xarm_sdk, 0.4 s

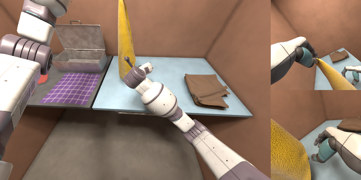R 763 -6 1005, 72 30 -62, 44 -89 8, 42, tips 21 27 153, 30 89 155, 6 89 155. L 822 106 1390, 4 -50 -87, -7 86 -50, 0, tips 19 -55 151, 29 -67 154, 6 -66 154. Base. Head 3 49. Camera 208 4 1405, 66 3 -75, 5 -100 0
right.set_servo_cartesian([763.2, -6.4, 1004.7, 172.3, -51.2, 32.3])
right.set_gripper_position(298)
right.move_thumb(20.9, 26.6, 153.4)
right.move_index(30.3, 88.5, 154.8)
right.move_middle(5.7, 88.9, 154.7)
left.set_servo_cartesian([821.8, 105.5, 1389.7, -149.9, -0.2, -175.3])
left.set_gripper_position(0)
left.move_thumb(18.6, -55.4, 150.6)
left.move_index(29.2, -66.6, 153.9)
left.move_middle(5.9, -66.3, 153.5)
base.move(0.0, 0.0, 0.0)
head.move(2.8, 48.8)

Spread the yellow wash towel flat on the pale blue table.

right.set_servo_cartesian([776.2, 8.8, 998.9, 177.8, -55.3, 21.9])
right.set_gripper_position(300)
right.move_thumb(21.0, 26.3, 153.5)
right.move_index(30.2, 88.2, 154.8)
right.move_middle(5.8, 88.3, 154.6)
left.set_servo_cartesian([821.6, 105.5, 1390.3, -149.9, -0.2, -175.3])
left.move_thumb(25.8, -86.4, 134.5)
left.move_index(28.3, -43.2, 142.4)
left.move_middle(7.0, -55.8, 148.6)
